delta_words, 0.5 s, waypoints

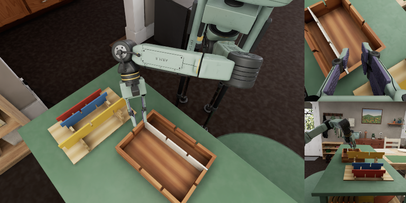R -42 608 323, 17 79 -60, -96 0 -27, 27. Camera 1620, 1 84 55, 100 -1 0

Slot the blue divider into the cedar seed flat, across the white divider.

R left 82 up 19 away 35 tipnear 2 cw 22
